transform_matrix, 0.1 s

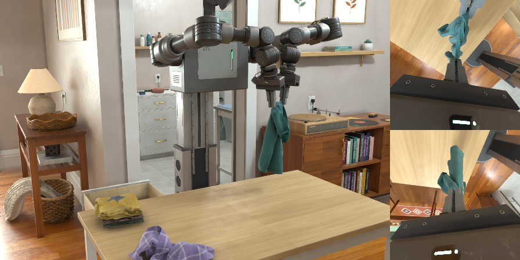R 458 72 1189, -11 22 -97, -91 -42 1, 4. L 414 166 1190, 10 -22 -97, -91 -41 0, 3. Base. Camera 1830 -1005 1445, -87 45 -21, 46 89 -1
right matrix: 0.406 -0.908 -0.106 0.458 -0.882 -0.419 0.217 0.072 -0.241 0.005 -0.970 1.189; gripper: 0.004
left matrix: 0.403 -0.910 0.099 0.414 -0.884 -0.415 -0.217 0.166 0.239 0.000 -0.971 1.190; gripper: 0.003
base: 0.000 0.000 0.000

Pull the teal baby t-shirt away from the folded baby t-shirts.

right matrix: 0.407 -0.907 -0.106 0.458 -0.881 -0.421 0.216 0.071 -0.241 0.005 -0.971 1.189; gripper: 0.001
left matrix: 0.404 -0.909 0.099 0.414 -0.883 -0.416 -0.217 0.167 0.238 0.000 -0.971 1.190; gripper: 0.000
